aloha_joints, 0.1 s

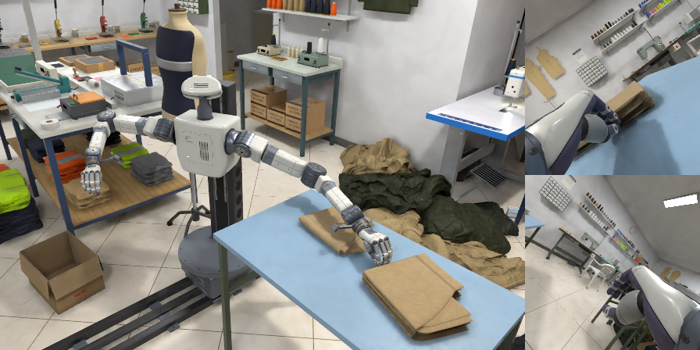R joints 137 88 -147 121 -14 8 98, 523 -269 832, 51 43 -74, 57 48 67, 20, tips 15 29 124, 21 64 125, 4 65 125, -13 65 122, -27 67 109. L joints -23 69 33 56 45 -8 25, 417 919 748, 46 49 -74, -51 -54 -67, 0, tips 14 -42 124, 22 -51 126, 4 -50 125, -13 -51 122, -27 -53 109. Torso joints 458. Base. Camera 1674 1014 1725, -81 -36 -46, -40 92 0
[-0.396, 1.209, 0.572, 0.977, 0.783, -0.138, 0.434, 0.00, 0.014, -0.042, 0.124, 0.022, -0.051, 0.126, 0.004, -0.050, 0.125, -0.013, -0.051, 0.122, -0.027, -0.053, 0.109, 2.382, 1.543, -2.566, 2.104, -0.244, 0.147, 1.712, 0.21, 0.015, 0.029, 0.124, 0.021, 0.064, 0.125, 0.004, 0.065, 0.125, -0.013, 0.065, 0.122, -0.027, 0.067, 0.109, 0.458, 0.000, 0.000, 0.000]

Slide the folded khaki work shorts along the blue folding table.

[-0.382, 1.219, 0.544, 0.960, 0.792, -0.129, 0.438, 0.00, 0.015, -0.046, 0.123, 0.021, -0.050, 0.125, 0.004, -0.050, 0.125, -0.013, -0.051, 0.122, -0.027, -0.053, 0.109, 2.380, 1.541, -2.564, 2.104, -0.239, 0.146, 1.708, 0.21, 0.015, 0.030, 0.124, 0.021, 0.064, 0.125, 0.004, 0.064, 0.125, -0.013, 0.065, 0.122, -0.027, 0.067, 0.109, 0.458, 0.000, 0.000, -0.001]
